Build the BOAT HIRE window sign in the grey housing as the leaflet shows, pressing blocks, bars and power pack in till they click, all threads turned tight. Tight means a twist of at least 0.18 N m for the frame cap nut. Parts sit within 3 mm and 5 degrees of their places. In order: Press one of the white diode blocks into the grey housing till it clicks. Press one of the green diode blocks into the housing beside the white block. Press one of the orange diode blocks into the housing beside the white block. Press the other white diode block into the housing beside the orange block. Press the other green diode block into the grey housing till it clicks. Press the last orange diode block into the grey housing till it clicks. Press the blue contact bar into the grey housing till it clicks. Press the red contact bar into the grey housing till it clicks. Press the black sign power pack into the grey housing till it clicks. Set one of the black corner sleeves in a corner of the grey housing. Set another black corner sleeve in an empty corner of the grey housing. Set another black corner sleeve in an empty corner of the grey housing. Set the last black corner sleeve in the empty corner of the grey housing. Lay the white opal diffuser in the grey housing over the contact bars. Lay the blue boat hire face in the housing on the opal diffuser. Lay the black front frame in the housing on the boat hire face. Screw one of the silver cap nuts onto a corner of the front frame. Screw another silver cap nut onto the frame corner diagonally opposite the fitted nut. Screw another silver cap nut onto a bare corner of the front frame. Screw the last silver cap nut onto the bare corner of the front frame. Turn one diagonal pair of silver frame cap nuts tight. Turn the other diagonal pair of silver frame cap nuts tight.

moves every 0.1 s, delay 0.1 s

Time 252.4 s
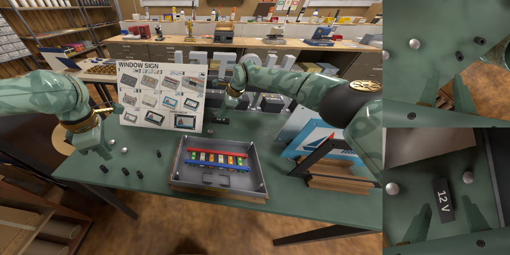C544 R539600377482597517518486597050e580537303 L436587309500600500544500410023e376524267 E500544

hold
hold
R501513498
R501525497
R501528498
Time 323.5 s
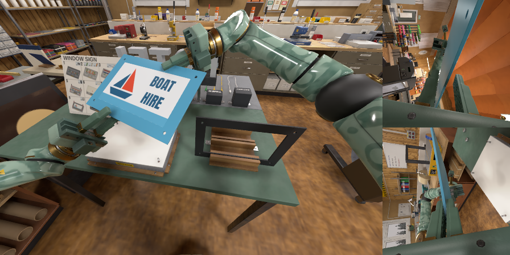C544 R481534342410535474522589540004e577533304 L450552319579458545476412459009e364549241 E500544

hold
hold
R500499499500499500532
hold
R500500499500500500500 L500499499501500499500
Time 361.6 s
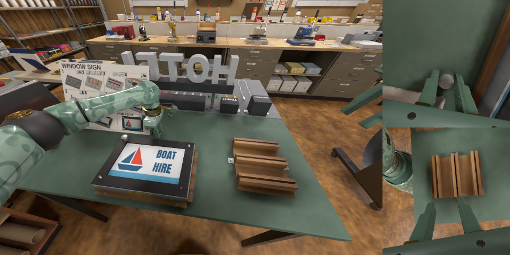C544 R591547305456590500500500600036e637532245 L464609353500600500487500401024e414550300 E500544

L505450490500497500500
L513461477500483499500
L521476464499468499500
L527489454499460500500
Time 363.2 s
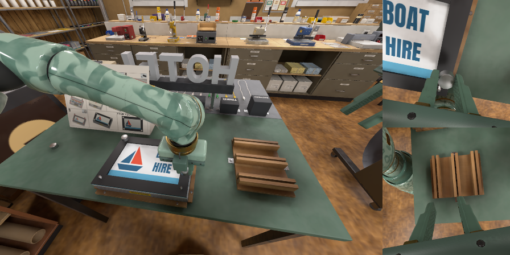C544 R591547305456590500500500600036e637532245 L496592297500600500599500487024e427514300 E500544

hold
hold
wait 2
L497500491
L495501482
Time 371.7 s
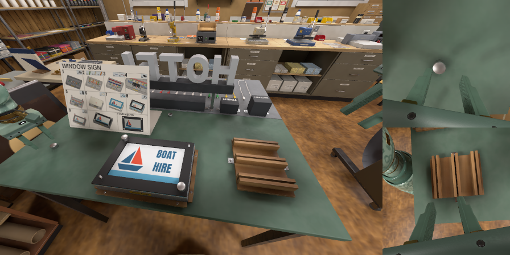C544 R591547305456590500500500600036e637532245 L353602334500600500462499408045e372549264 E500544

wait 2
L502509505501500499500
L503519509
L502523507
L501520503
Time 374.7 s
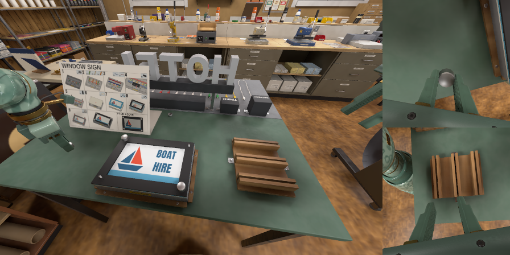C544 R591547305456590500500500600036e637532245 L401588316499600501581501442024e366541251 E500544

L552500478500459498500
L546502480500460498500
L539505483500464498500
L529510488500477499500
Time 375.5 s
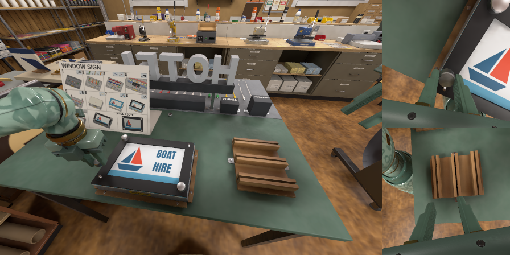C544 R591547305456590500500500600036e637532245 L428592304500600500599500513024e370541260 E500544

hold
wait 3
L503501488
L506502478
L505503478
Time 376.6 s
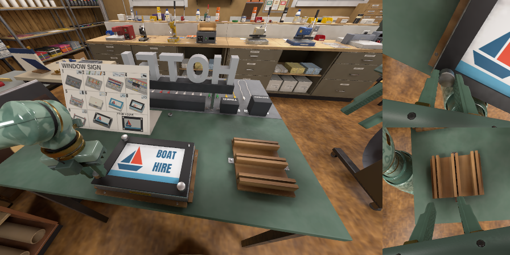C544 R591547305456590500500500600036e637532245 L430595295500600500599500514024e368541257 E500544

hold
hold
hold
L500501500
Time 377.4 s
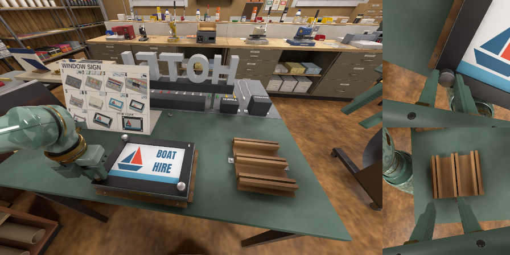C544 R591547305456590500500500600036e637532245 L430597295500600500600500498024e368543257 E500544

L500501500499560501500
L501501500499560501500e501501502
L501501500499559501500
L501501500500559500500
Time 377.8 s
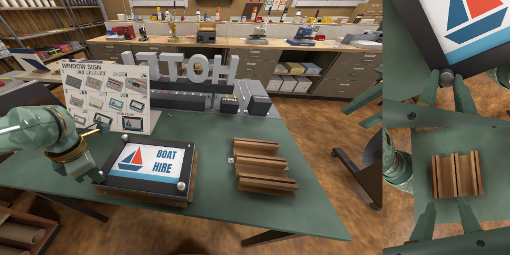C544 R591547305456590500500500600036e637532245 L430598295500600499563500422024e368544257 E500544

L501501500499560500500
L501501499499560501500
L501501499499559500500
L501501499499559500500
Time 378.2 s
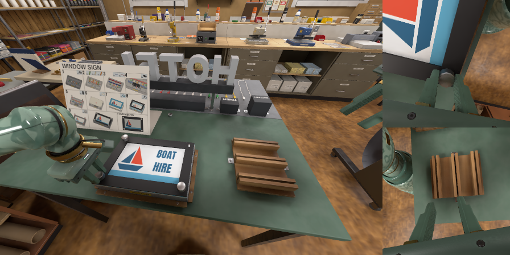C544 R591547305456590500500500600036e637532245 L430598296499600500479499402024e369546257 E500544

L501501499499560500500
L501501499499560500500
L500501499499560501500
L500501498499560501500
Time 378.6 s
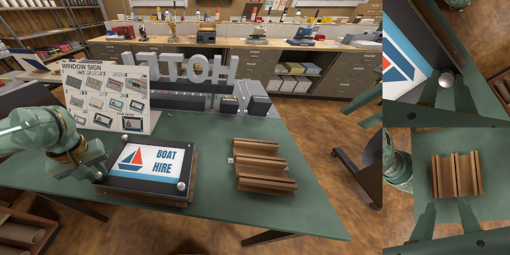C544 R591547305456590500500500600036e637532245 L430598296500600500411500454024e369548257 E500544

L500501498499559501500
L500501498498559501500
L499501499498560501500
L499501499499560501500
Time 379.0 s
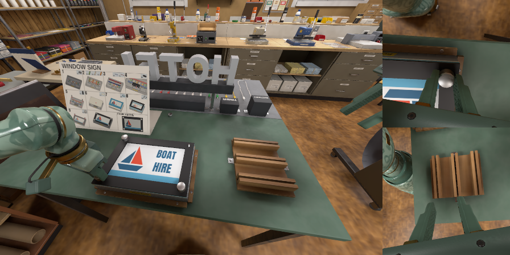C544 R591547305456590500500500600036e637532245 L430598296500600500408500540024e369550257 E500544

L499501499499560501500
L499501499499559501500
L499501499499556501514
L499501499500539501500
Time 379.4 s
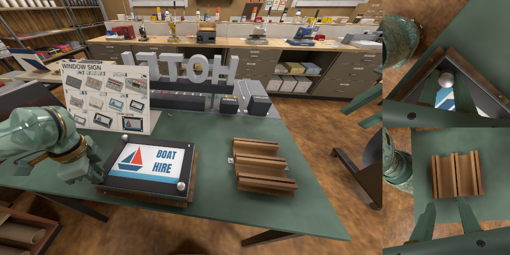C544 R591547305456590500500500600036e637532245 L430598296500600500473500596024e369553257 E500544

L499501499500519501500
hold
L500499500500501500500
hold
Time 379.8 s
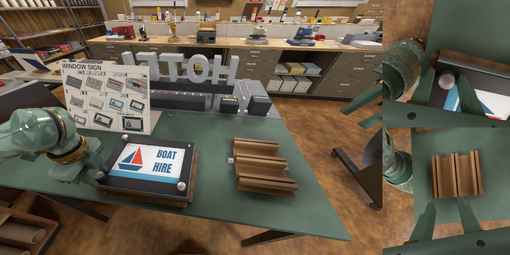C544 R591547305456590500500500600036e637532245 L430599295499600500510500599038e370555257 E500544

hold
hold
hold
L500490500
L500481500
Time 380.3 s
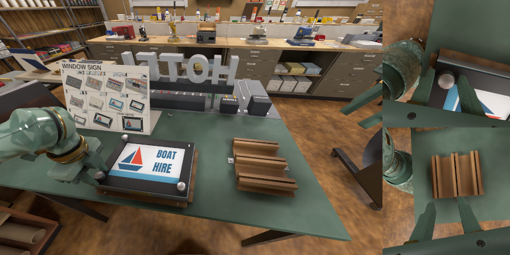C544 R591547305456590500500500600036e637532245 L430598295500600500510500599038e369554257 E500544

L500478499
L500480499
L500487500
hold
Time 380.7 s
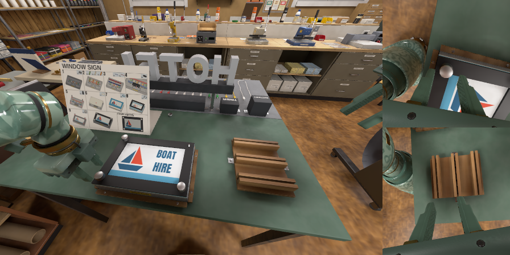C544 R591547305456590500500500600036e637532245 L430589296500600500510500599038e369550258 E500544

hold
hold
L500500499 B501496497
B505485490
B510469480
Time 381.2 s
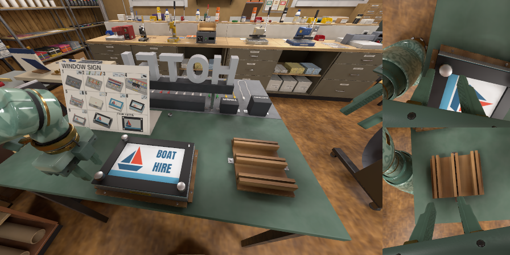C544 R591547305456590500500500600036e638532245 L430589296500600500511500599038e370550259 E500544

B514457473
B516452470
B515455471
B511464476
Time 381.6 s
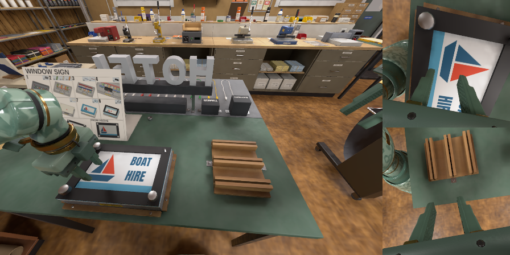C544 R591548305456590500500500600036e637532245 L430589295499600500511500599038e369550258 E500544

B507479486
hold
hold
hold
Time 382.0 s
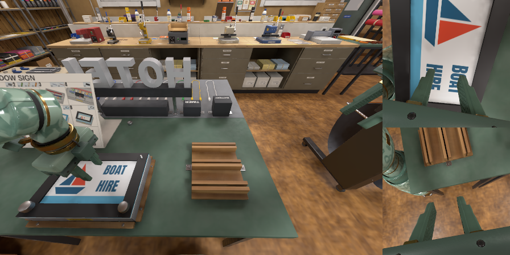C544 R591548305456590500500500600036e636532245 L430589295499600500510500599038e369550258 E500544

hold
hold
hold
hold
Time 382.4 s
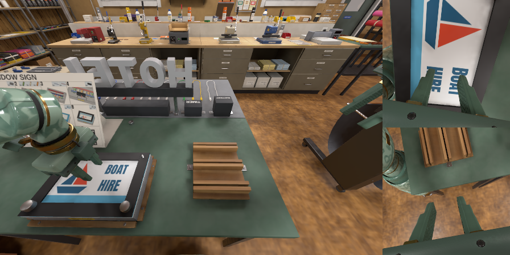C544 R591548305456590500500500600036e637532245 L430589295499600500510500599038e369550258 E500544

hold
hold
hold
L499500510501483499508
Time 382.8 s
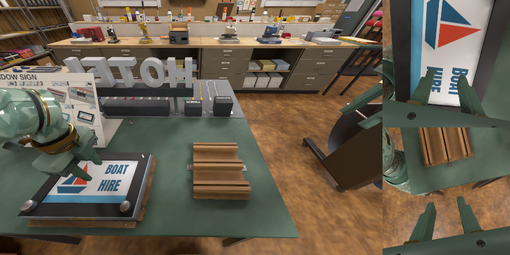C544 R591547305456590500500500600036e637532245 L430589295499600500511500599038e369550258 E500544

L499500522502465497500
L499501526502459496500
L498501526502458496500
L498500527503458497500
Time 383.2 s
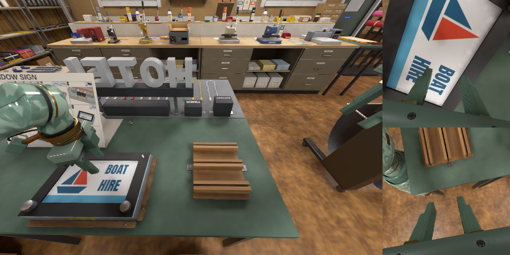C544 R591547305456590500500500600036e637532245 L430589303502600502470499595046e370550260 E500544

L498500527503458497500
L498500526503458497500
L498500526503458497500
L498500526502458496500
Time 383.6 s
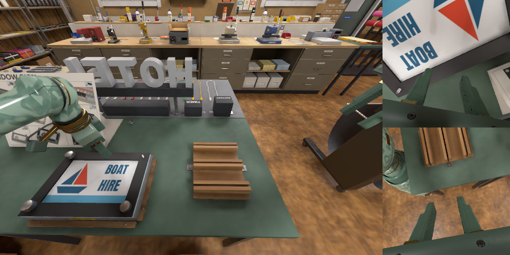C544 R591547305456590500500500600036e637532245 L429589315504600507419499558046e373550265 E500544

L498500527502458496500
L498500527503458497500
L498500526503458497500
L498500526503458497500
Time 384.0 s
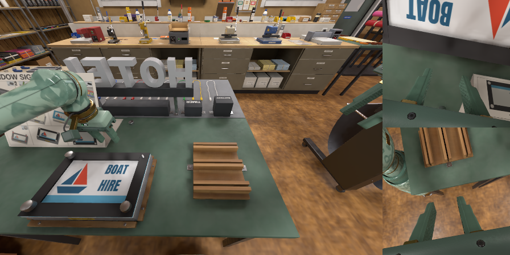C544 R591547305456590500500500600036e637532245 L428590327503599511400503498046e376549270 E500544

L497501526503458497500
L497500526503458497500
L497500525502457497500
L497500525502458497500
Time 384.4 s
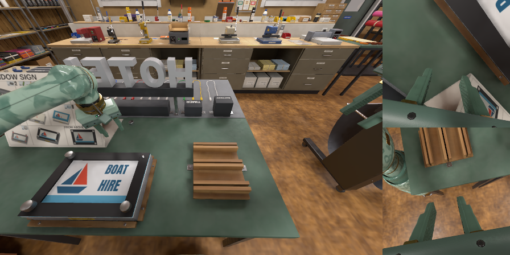C544 R591547305456590500500500600036e637532245 L427590339499599515421508439046e380548276 E500544

L497501526503458497500
L497501526503458497500
L498500525503458497500
L498500525502458497500
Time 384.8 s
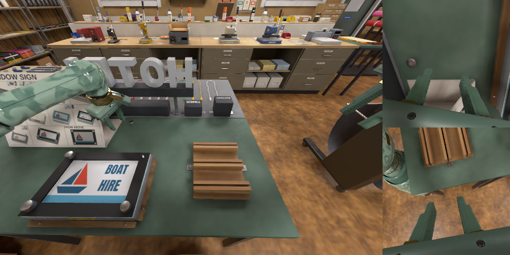C544 R591547305456590500500500600036e637532245 L426590350494599514474512404046e386545283 E500544

L497500525502458497500
L497502524503458497500
L498502523503458497500
L498504520502458497500
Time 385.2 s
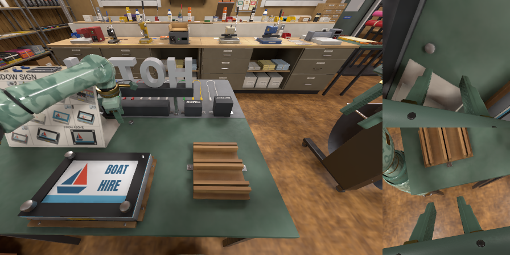C544 R591547305456590500500500600036e637532245 L425591361490599511537514408046e395543291 E500544

L499507518502459497500
L499512516502469498500
L499517513502481499500
L499520509501491500500
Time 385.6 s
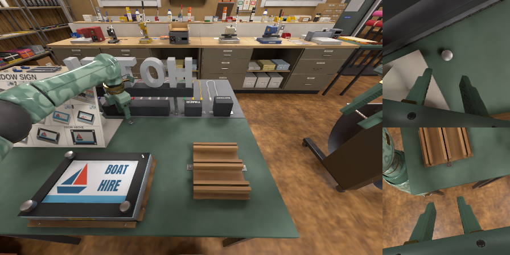C544 R591547305456590500500500600036e637532245 L424594370488599507581514443046e406542297 E500544

L500520504
L500513501
hold
hold
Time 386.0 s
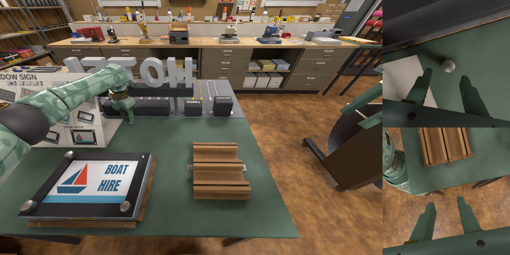C544 R591547305456590500500500600036e637532245 L424602372488599507586514450046e410546299 E500544

hold
hold
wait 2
L501509503500500499500
L502519506
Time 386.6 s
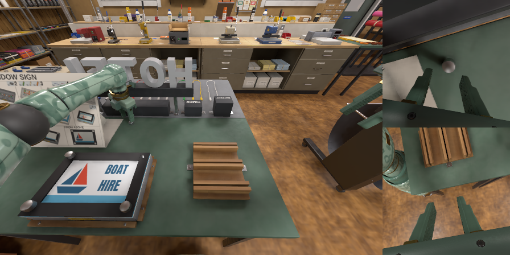C544 R591547305456590500500500600036e637532245 L424602373488599507585514450046e410546299 E500544

L502522504
L501519501501500500500
L500510499
L500503499
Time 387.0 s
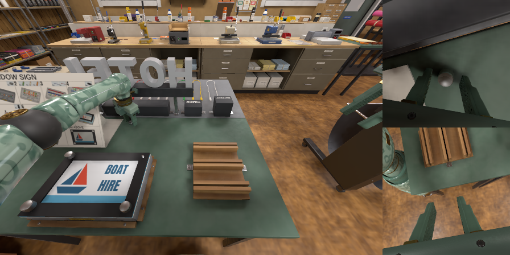C544 R591547305456590500500500600036e637532245 L425611374489599507586513450046e413551300 E500544

hold
L500501500500500500460
L500501500500500500460
L500501500500500500460
L500501499500500500490
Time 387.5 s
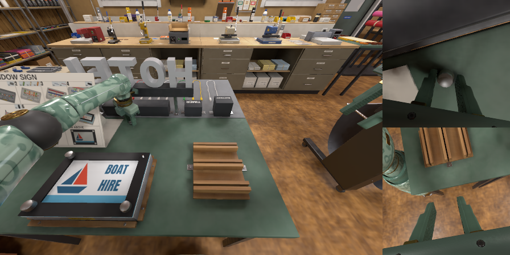C544 R591547305456590500500500600036e637532245 L425611374489599508586513450025e413551300 E500544

L499501499500500500490
L499501499500500500490
L499501499500500501490
hold
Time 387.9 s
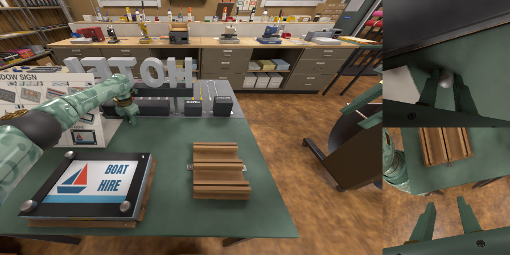C544 R591547305456590500500500600036e637532245 L425611374489599508586513450024e413551300 E500544

hold
hold
hold
L500487500e499490501
L500472499
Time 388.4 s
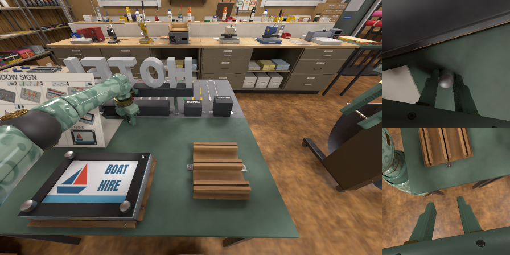C544 R591547305456590500500500600036e637532245 L425611374488599507586514450024e413551300 E500544

L501457497
L504452492500498499500
L512459480500489498500
L520473466500478497500
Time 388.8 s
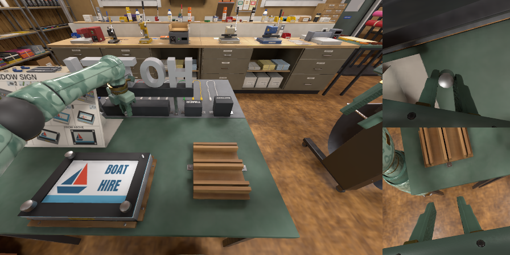C544 R591547305456590500500500600036e637532245 L426593372489599508587514453024e409542299 E500544

L525487456500473496500
L528495451499472495500e476485485
L528499449499472495500e479484485
L529500449499472495500
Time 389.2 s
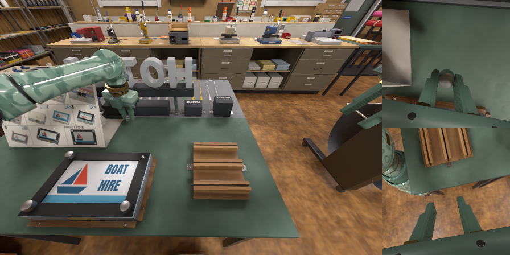C544 R591547305456590500500500600036e637532245 L437588353492600504599509490024e398536293 E500544

L529500449499472495500
L528500451499472495500
L526501456499473495500
L522502463499476495500
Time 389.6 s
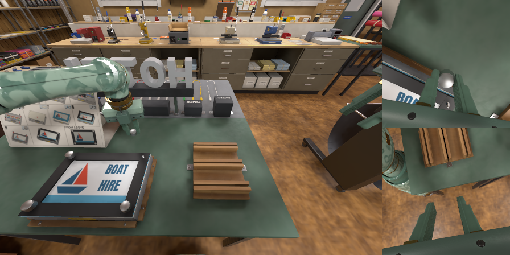C544 R591548305456590500500500600036e637532245 L449588332497600502595503531024e392530288 E500544

L516507472499484497500
L511510481499492498500
L506507491
L502502497
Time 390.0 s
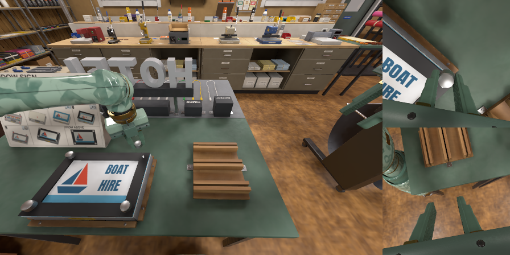C544 R591548305456590500500500600036e637532245 L455592321500600500587500549024e391529286 E500544

L500500499
hold
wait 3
L506501490
L510503482
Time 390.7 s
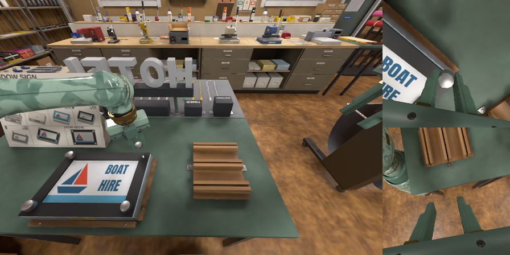C544 R591548305456590500500500600036e637532245 L455592321500600500587500549024e391529286 E500544

L509504484
L506506490
L503507495
L501507498
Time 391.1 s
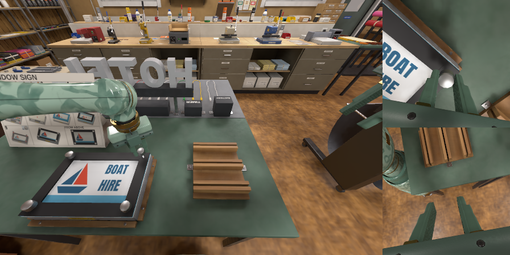C544 R591548305456590500500500600036e637532245 L458594315500600500587500549024e391529287 E500544

L500504499
hold
hold
hold
L500502499
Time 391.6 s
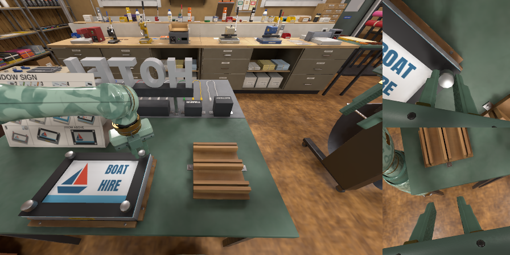C544 R591548305456590500500500600036e637532245 L458596315500600500587500549024e391530287 E500544

hold
L499502500
hold
L500502499
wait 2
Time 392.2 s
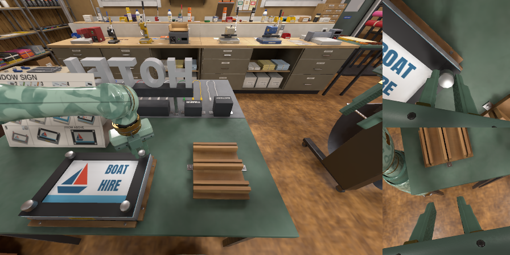C544 R591548305456590500500500600036e637532245 L458596315500600500587500549024e391530287 E500544

L499502498
L498501498
L498501500
L500501500
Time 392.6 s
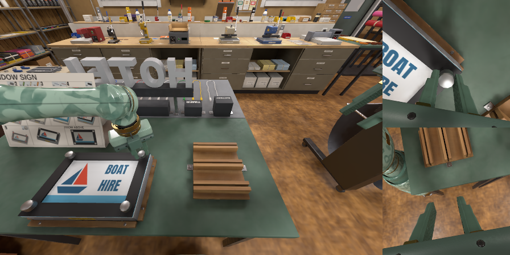C544 R591548305456590500500500600036e637532245 L458596314500600500587500549024e391530287 E500544

L501501499
L501501499
L500501499
L500502499
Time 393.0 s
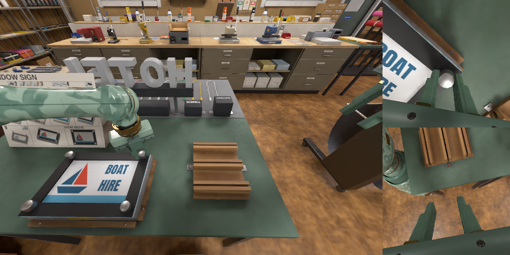C544 R591548305456590500500500600036e637532245 L458597314500600500587500549024e391531287 E500544

L500502499
L500502500
L500502500
L500502499
